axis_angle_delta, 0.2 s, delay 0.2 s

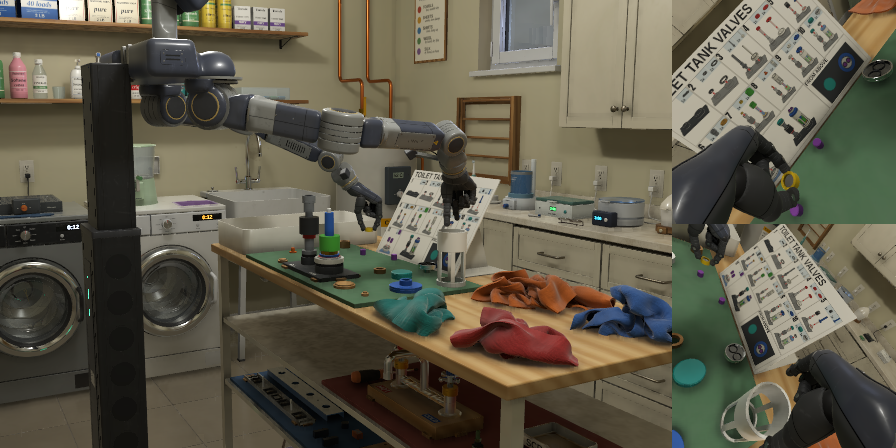R 670 -317 183, 0 1 -100, 77 64 0, 64, tips 15 -7 124, 15 100 125, 6 43 74, -10 40 66, -21 39 60. L 668 94 108, 1 0 -100, -94 35 -1, 10, tips 15 -28 125, 15 -62 126, 7 -44 64, -10 -41 57, -22 -41 52. Base. Camera -468 -1840 451, 46 87 -15, 88 -47 0

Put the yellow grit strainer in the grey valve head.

right position: 0.0 0.0 0.0; gripper: 6.4; thumb: 0.0 0.0 0.0; index: 0.0 0.0 0.0; middle: 0.0 0.0 0.0; ring: 0.0 0.0 0.0; little: -0.1 0.0 -0.1
left position: -7.0 -1.6 6.6; rotation: -0.12 0.99 -0.08 0.4; gripper: 0.0; thumb: 0.1 -1.0 -0.3; index: 0.2 0.9 -0.2; middle: 0.0 -0.1 -0.2; ring: 0.0 -0.2 -0.2; little: 0.0 0.0 0.0
base: 0.0 0.0 0.0
